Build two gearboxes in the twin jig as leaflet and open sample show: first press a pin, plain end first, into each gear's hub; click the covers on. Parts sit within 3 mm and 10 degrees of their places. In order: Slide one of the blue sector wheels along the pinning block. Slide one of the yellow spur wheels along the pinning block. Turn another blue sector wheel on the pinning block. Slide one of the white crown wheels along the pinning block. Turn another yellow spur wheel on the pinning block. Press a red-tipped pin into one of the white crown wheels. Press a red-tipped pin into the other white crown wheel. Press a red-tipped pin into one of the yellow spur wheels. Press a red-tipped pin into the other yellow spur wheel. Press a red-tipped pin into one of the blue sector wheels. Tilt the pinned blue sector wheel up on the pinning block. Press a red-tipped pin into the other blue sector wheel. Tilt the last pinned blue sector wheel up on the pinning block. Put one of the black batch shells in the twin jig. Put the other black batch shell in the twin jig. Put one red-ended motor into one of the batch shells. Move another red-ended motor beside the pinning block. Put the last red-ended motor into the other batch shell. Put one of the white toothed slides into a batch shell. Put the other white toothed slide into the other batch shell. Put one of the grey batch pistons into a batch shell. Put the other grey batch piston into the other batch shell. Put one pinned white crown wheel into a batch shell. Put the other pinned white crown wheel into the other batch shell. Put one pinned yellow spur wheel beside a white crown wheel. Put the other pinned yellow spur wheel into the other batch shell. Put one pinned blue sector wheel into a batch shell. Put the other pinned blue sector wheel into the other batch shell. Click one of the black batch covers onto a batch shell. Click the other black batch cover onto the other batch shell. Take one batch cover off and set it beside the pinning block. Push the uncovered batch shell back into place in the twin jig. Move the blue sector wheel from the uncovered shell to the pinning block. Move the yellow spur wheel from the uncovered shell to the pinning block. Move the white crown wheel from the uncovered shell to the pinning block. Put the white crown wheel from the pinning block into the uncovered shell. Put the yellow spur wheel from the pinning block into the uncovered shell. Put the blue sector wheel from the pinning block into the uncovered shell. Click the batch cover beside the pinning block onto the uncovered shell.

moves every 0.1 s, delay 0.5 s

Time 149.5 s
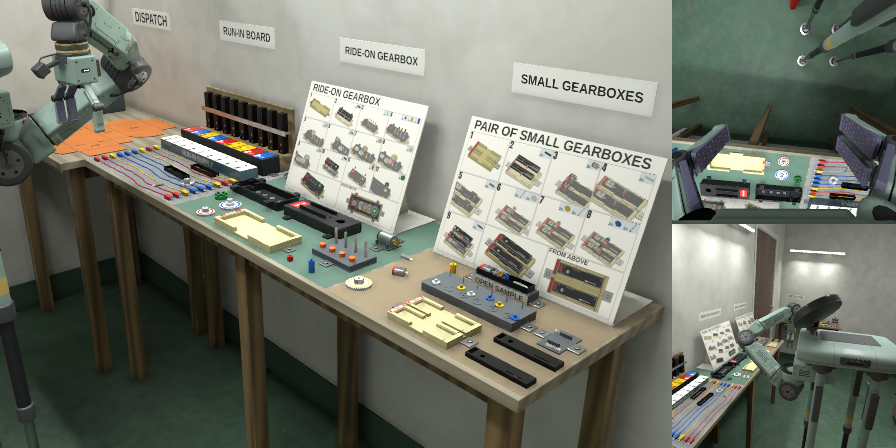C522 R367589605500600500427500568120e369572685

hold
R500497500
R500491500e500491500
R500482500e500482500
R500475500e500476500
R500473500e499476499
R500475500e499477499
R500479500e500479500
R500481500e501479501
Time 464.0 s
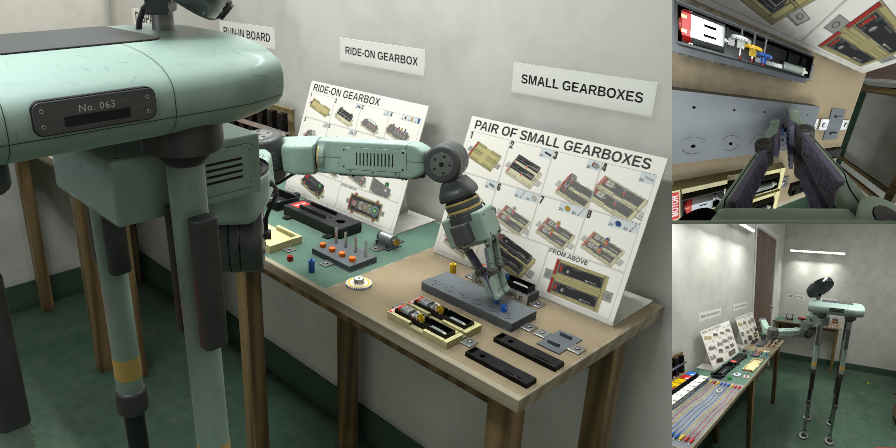C522 R570647534537589472571454446006e462598578

hold
hold
hold
R500499500
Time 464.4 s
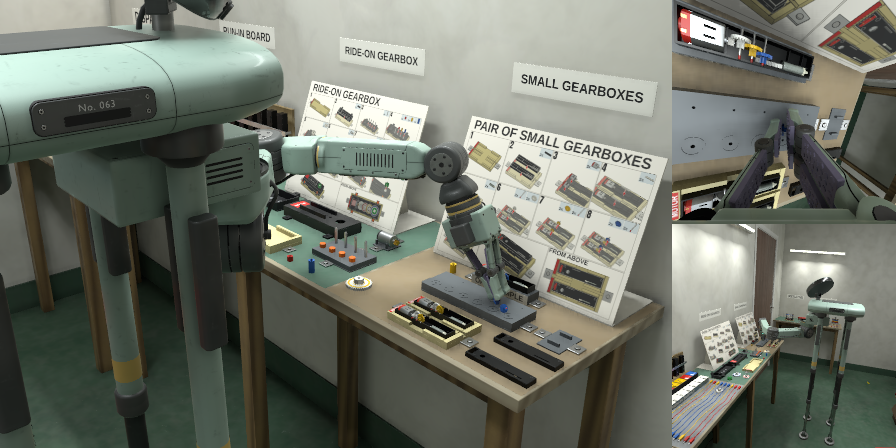C522 R570647534537589472571454446006e462598578

R500499499501500501500
hold
hold
hold
hold
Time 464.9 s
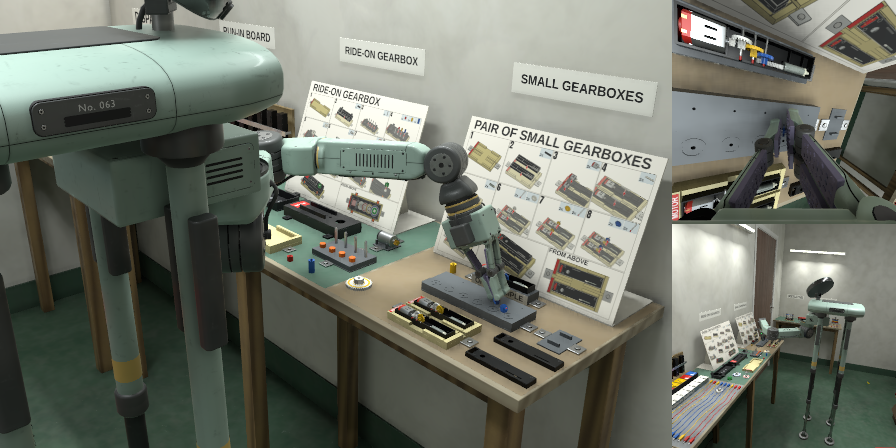C522 R570647535537589471571453447006e461598578

R500501500500500499500
hold
hold
hold
R500499500
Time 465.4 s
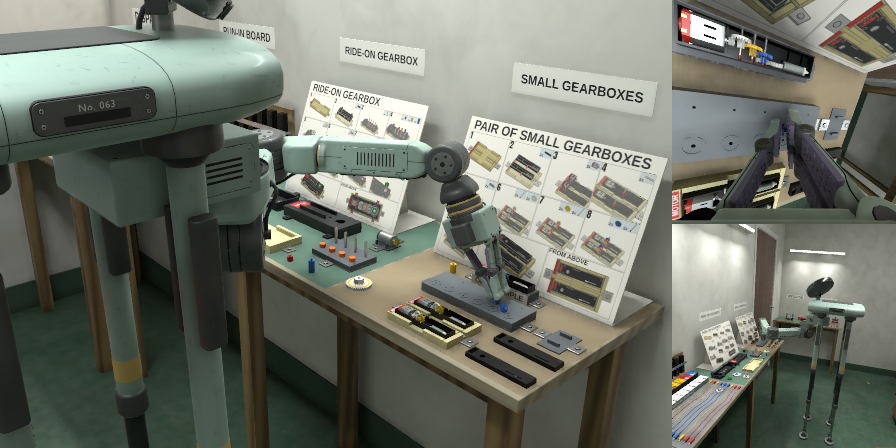C522 R570647534536589472571455446006e462598578

R500499500501500501500
hold
hold
hold
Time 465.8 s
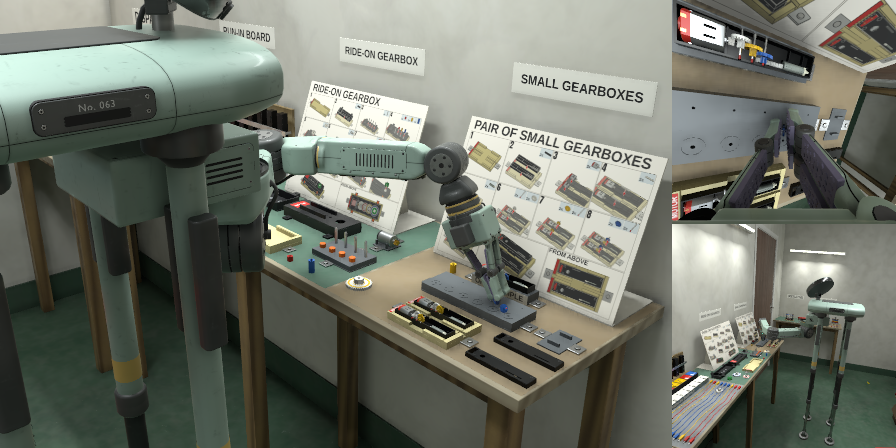C522 R570647534537589472571454446006e462598578

R500500500500500500494
hold
hold
hold
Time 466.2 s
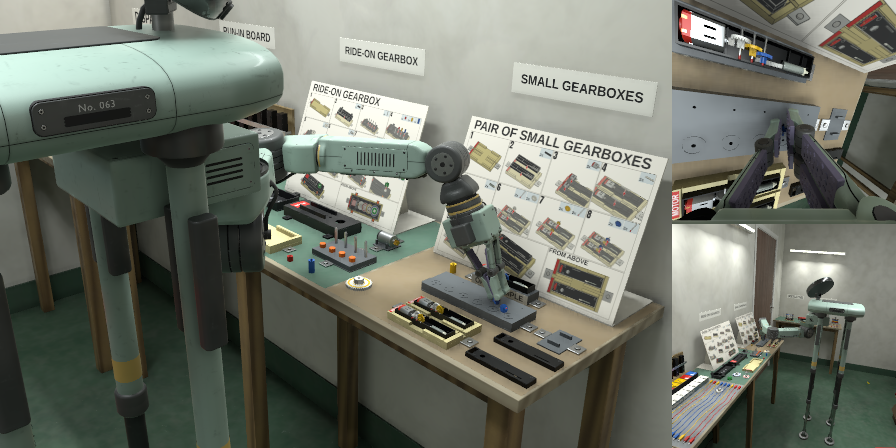C522 R570647534536589473571455446006e462597578

hold
hold
hold
hold
hold
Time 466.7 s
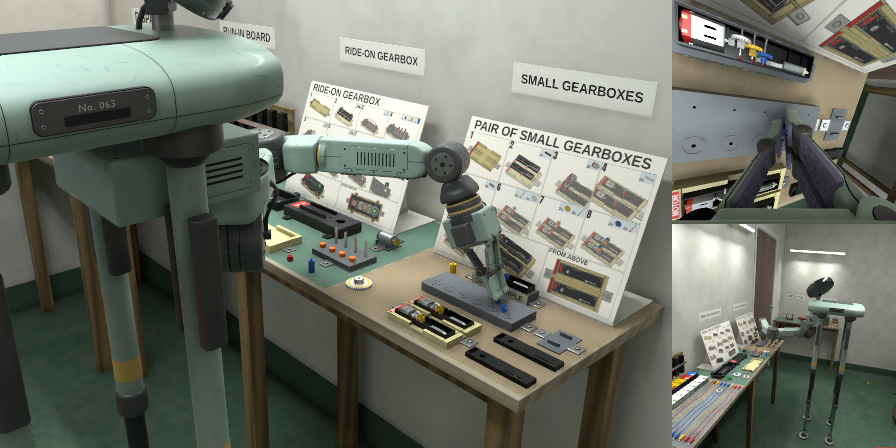C522 R570647534536589473571455446002e462597578

hold
R497490498504507500500
R493482496508515499500e504490499
R487481492512523499500e503487499
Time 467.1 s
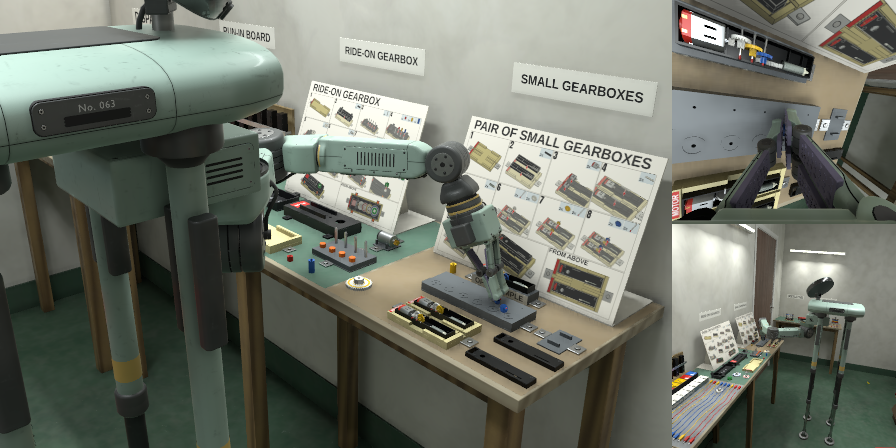C522 R570647534536589473571455446002e462597578

R482486489513528500500e502487499
R478492486514531501500e503489499
R476496485514533501500e502490499
R475499484513533502500
R475499485512533502500
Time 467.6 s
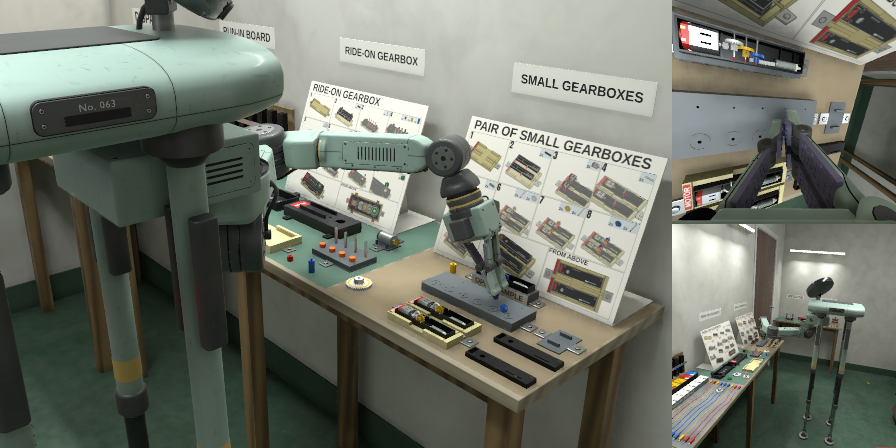C522 R568642533533591475562459433002e463594578

R476500485510533503500
R476501485509534504500
R476501485509534504500
R476501485508533504500
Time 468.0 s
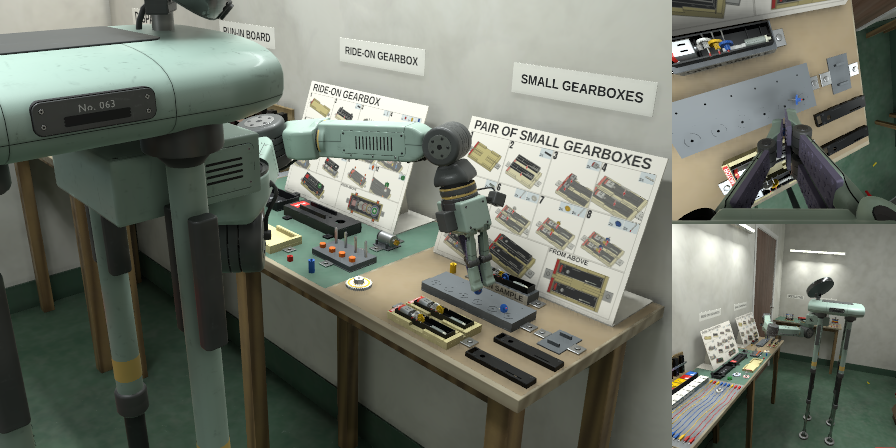C522 R559639527523596482525476406002e464589577

R475503485507534505500
R477506486506533506500
R484512490504528505500
R492516495503521504500
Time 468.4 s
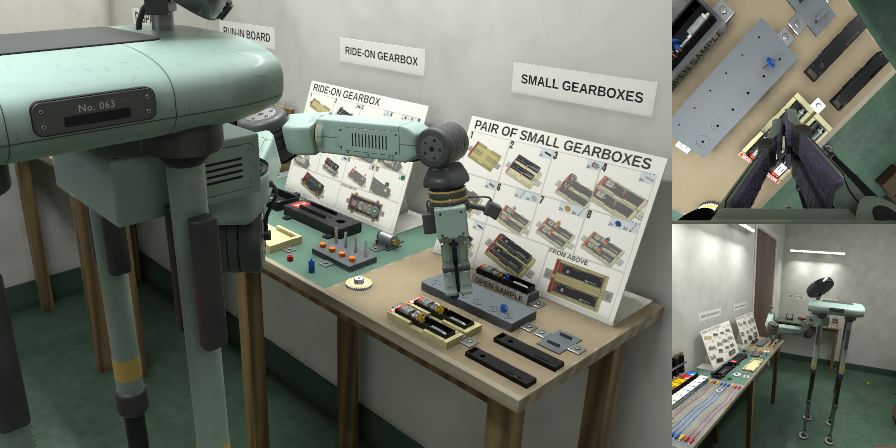C522 R549639521511599488478491403002e466586577

R497512499501512503500
hold
R500500500
hold
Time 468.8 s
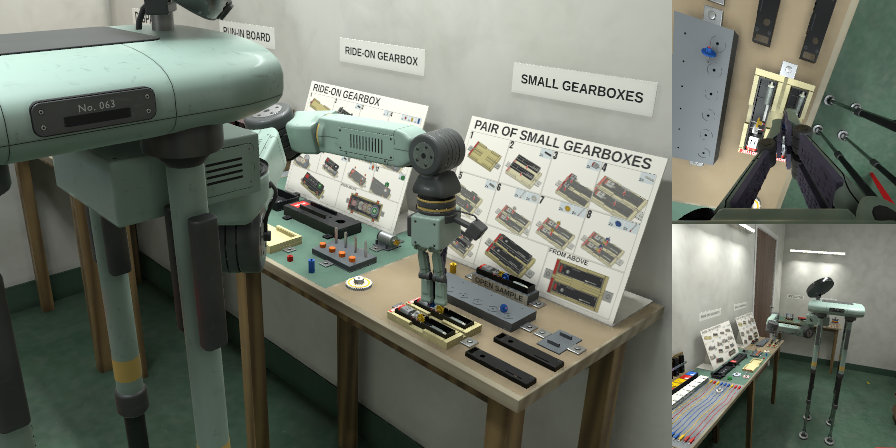C522 R539641515501600495436497423002e470586576

hold
hold
hold
hold
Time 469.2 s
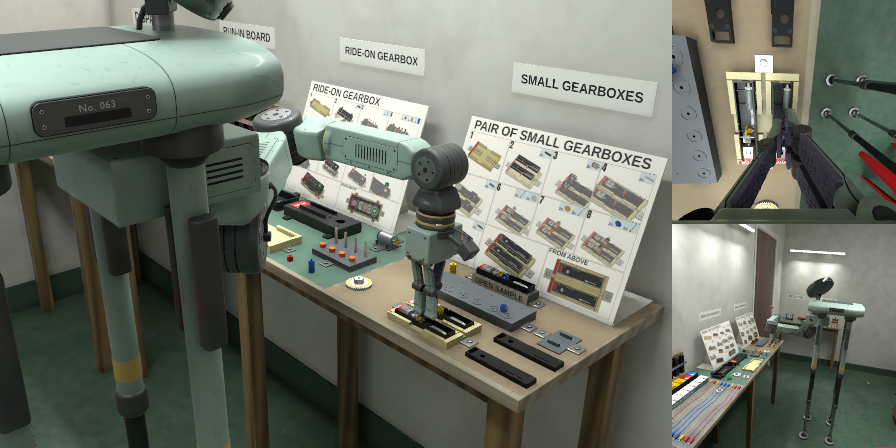C522 R538645515497600497425496433002e472587576

R501504500
R501507500500500501500
R501508500
R500506500
R500504500
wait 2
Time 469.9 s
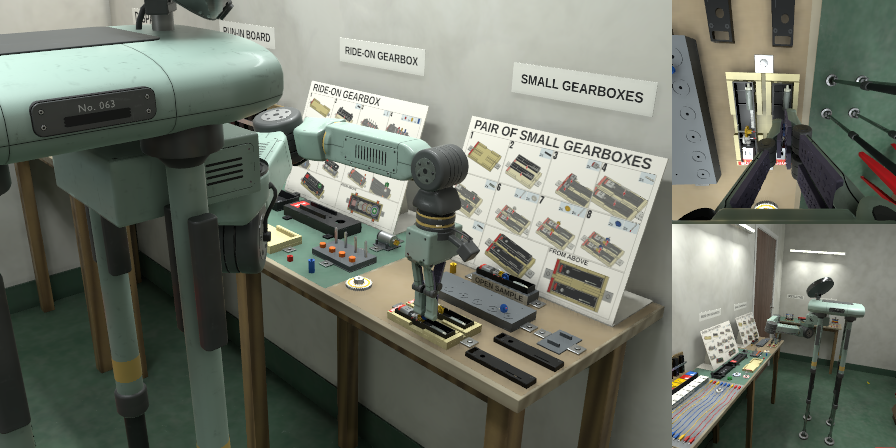C522 R538646514496600497426495433002e472588576

hold
hold
hold
hold
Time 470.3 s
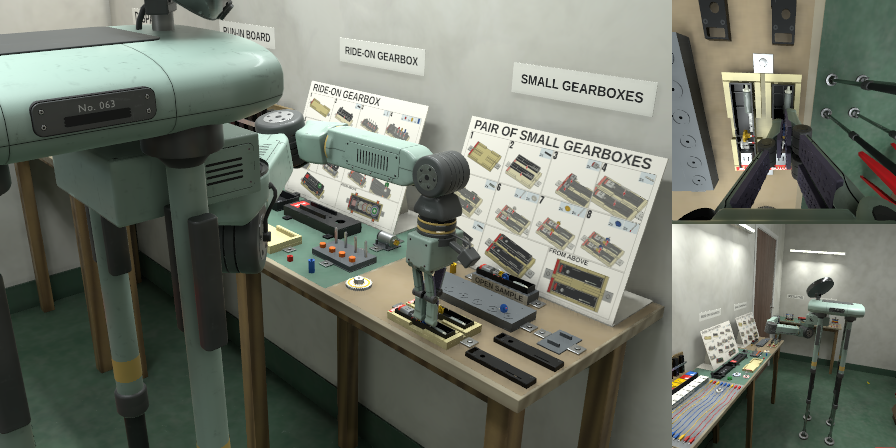C522 R538648515496600497426495433002e473588576

hold
R500500500499500501500
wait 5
R500500500500500500510
R500500500500500500504
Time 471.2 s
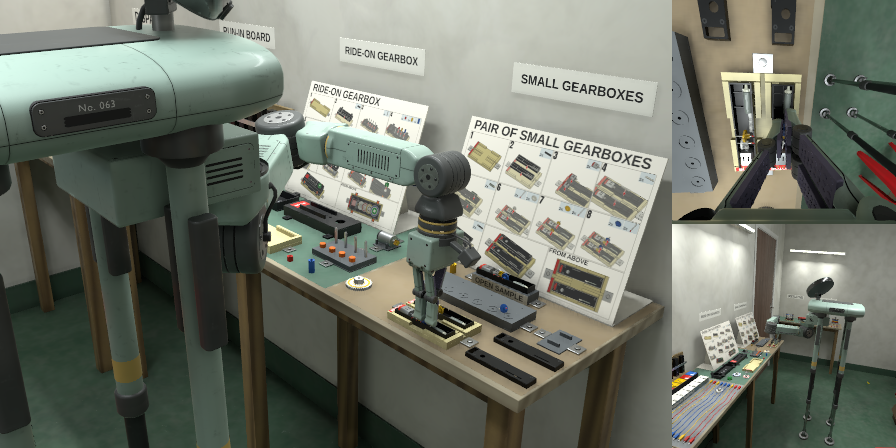C522 R538648515495600496426494433002e473589576

R500498500
R500495500
R500490500
R500486501
R497483504
R493483508e489497501
R491486511
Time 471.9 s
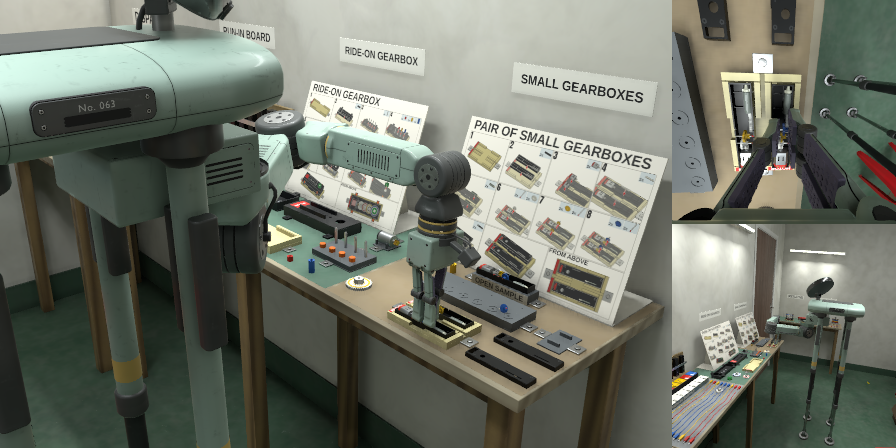C522 R538648515495600496426494433010e473588576

R490490512
R492494510
R496497504
hold
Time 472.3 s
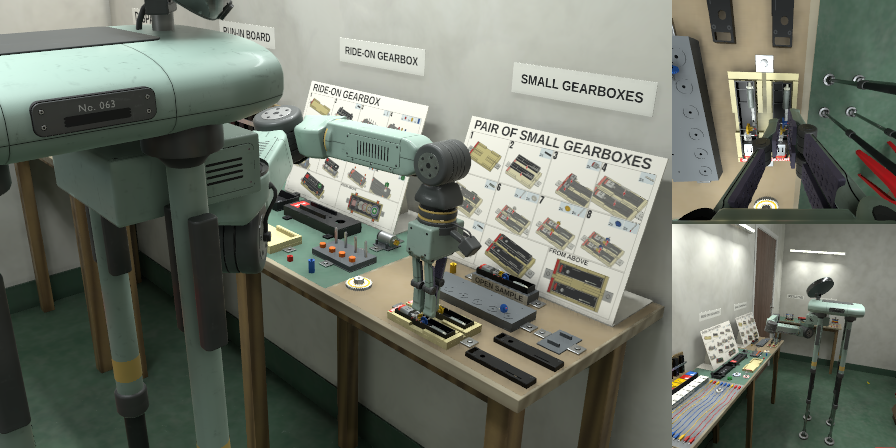C522 R537642516495600496426494433010e470586576

hold
hold
R510500503497488498503
R520500506494477497503
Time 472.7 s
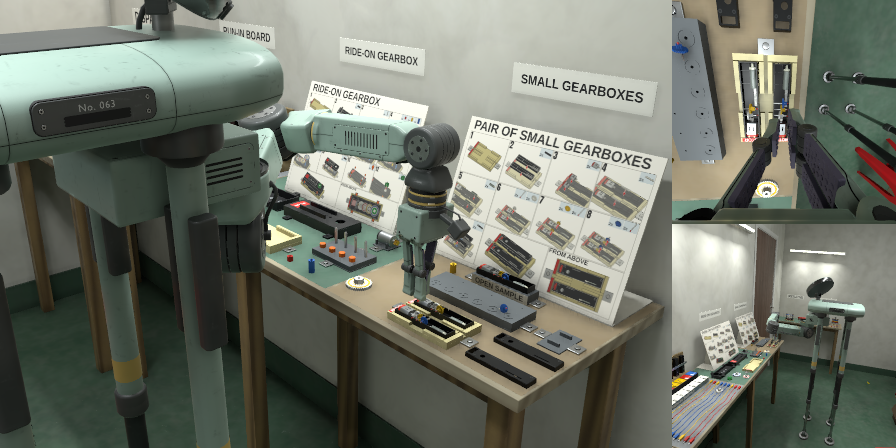C522 R534638520495600496426494433010e465586577

R525500507492471497503
R526500507491469498495
R527499507489468498500
R527499508489468499500
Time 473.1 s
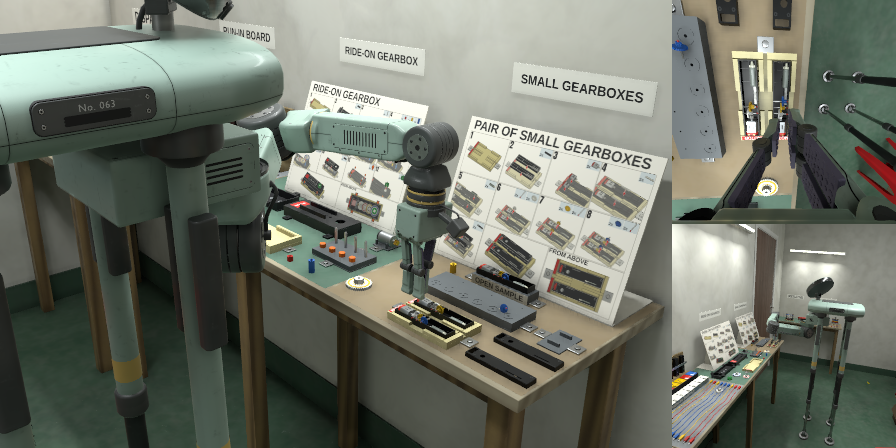C522 R534638520495600496427494432010e465586577

R527500508488468500500
R526500507488469502500
R527499507487470503500
R527499507486470503500
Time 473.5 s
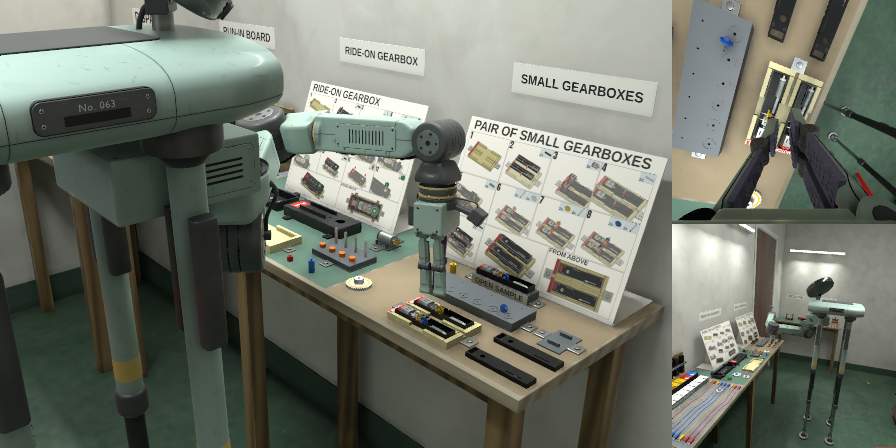C522 R544638523503599484460486409012e464588577

R524500506487473503500
R520500506489478504500
R512499503493487502500
hold
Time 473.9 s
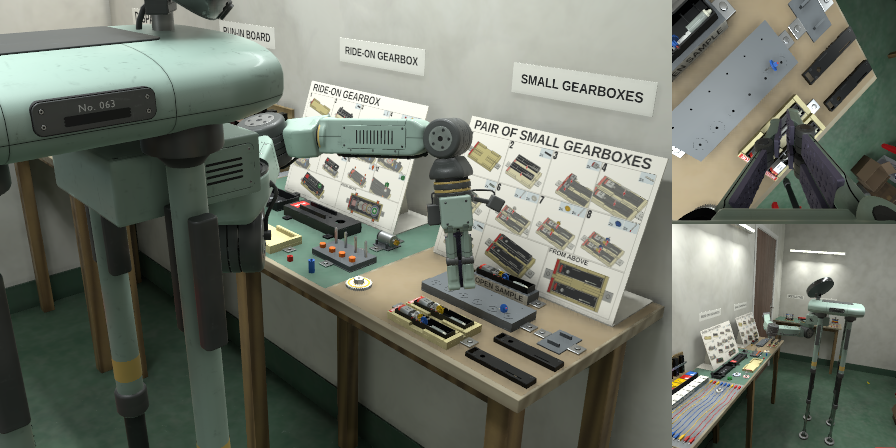C522 R555637526512595470504469405006e465591577

hold
R500500500500500500500
hold
hold
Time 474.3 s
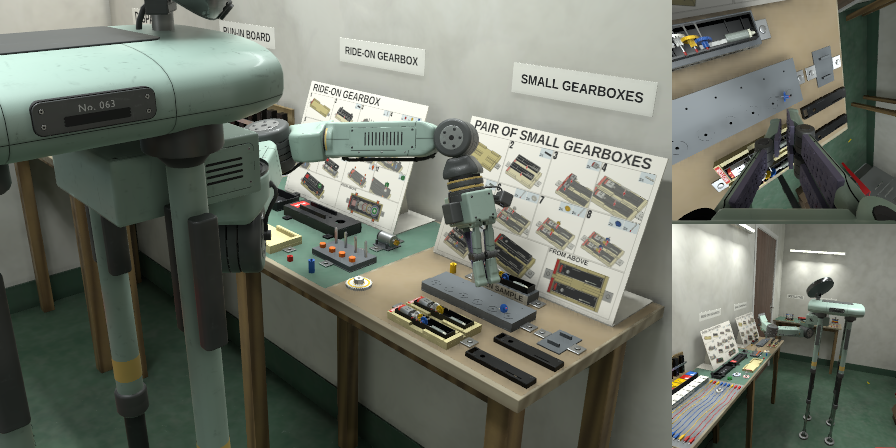C522 R565637528520589459538455419006e466593578

hold
hold
hold
R510506502500501500500
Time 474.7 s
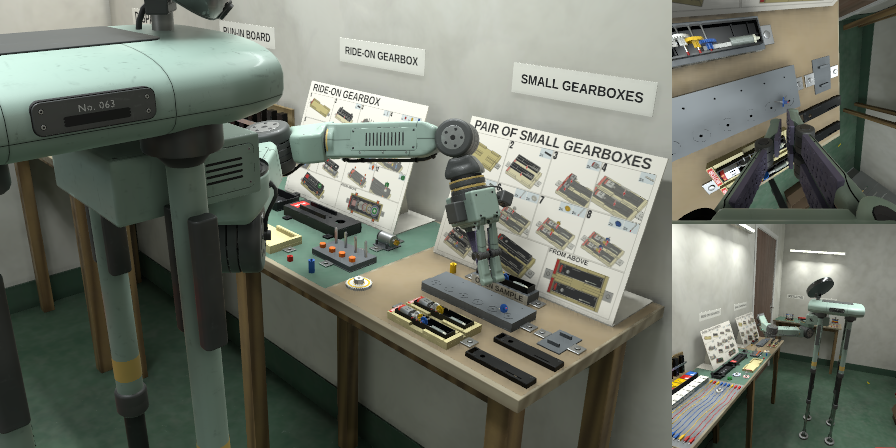C522 R565637528521589459540454421006e466594578

R519513502500502500500
R520517500500502500500
R513516497500502500500
R507512496
R503510495
R502508496
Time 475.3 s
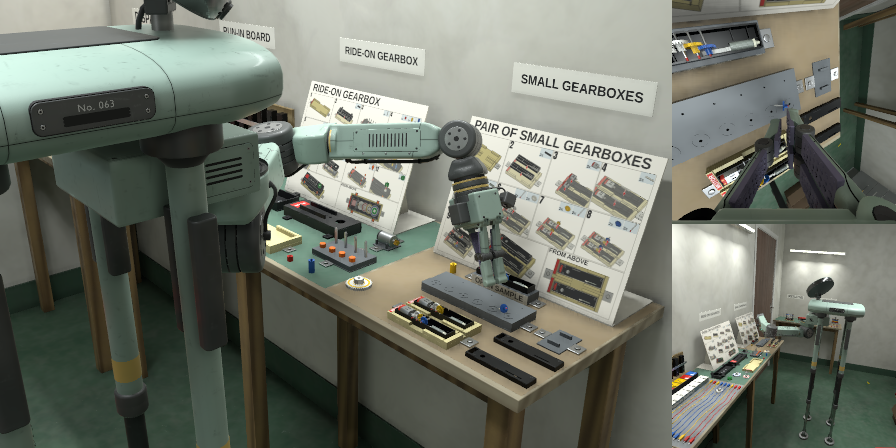C522 R569640529520589458538454420006e470595577

R501506497
hold
R500501499
hold
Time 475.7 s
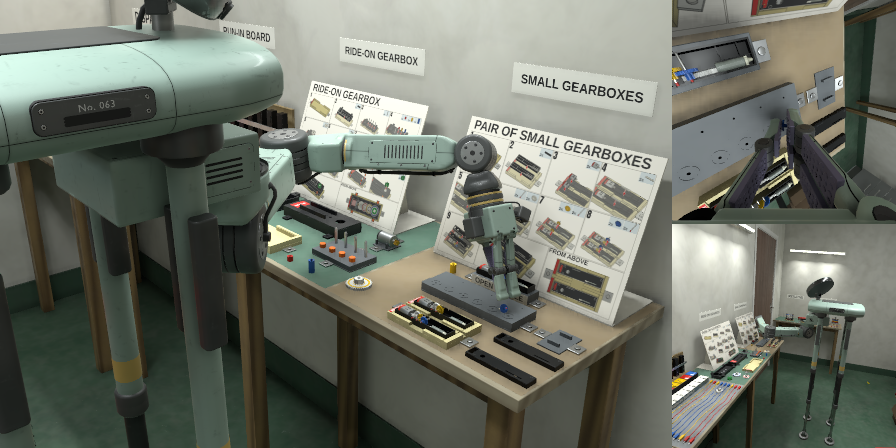C522 R573645527519589458537454419006e474598577

hold
hold
hold
R500500500500500500494
